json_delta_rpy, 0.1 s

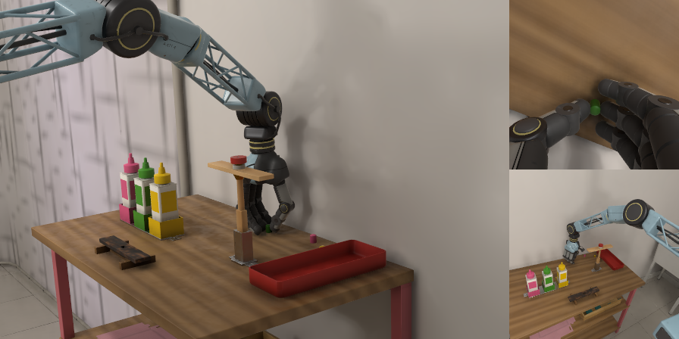R 917 300 25, 5 2 -100, -54 84 -1, 11, tips 0 -17 175, 30 13 177, 0 17 178, -30 13 177. Camera 165 -1229 516, 42 88 -21, 90 -44 -5

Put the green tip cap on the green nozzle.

{"arm": {"position": {"x": -2.0, "y": 1.0, "z": 12.2}, "rotation": {"roll": 0.0, "pitch": 0.0, "yaw": 1.0}, "grip": 0.00}}
